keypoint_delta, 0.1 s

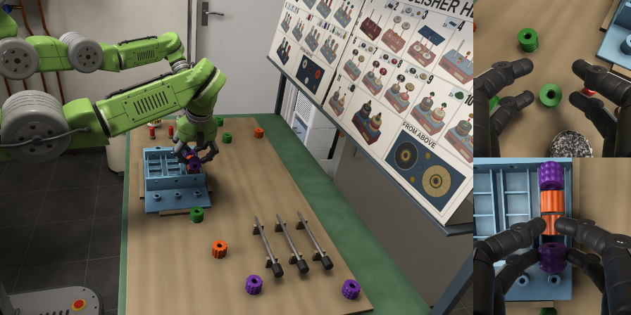R -67 480 739, -9 93 36, 97 0 24, 7, tips 18 -13 145, 18 10 144, -18 21 146, -18 -21 146. L -74 494 1024, 48 66 -57, -76 0 -65, 36, tips 18 26 147, 18 -26 146, -18 -27 146, -18 26 146. Base. Camera 582, 5 54 84, 100 -9 0

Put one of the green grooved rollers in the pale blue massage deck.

R497503512500506484509506486t500500500i500501500m500492498r500508498 L502508499t500500500i500500500m500500501r500500501 B500500500
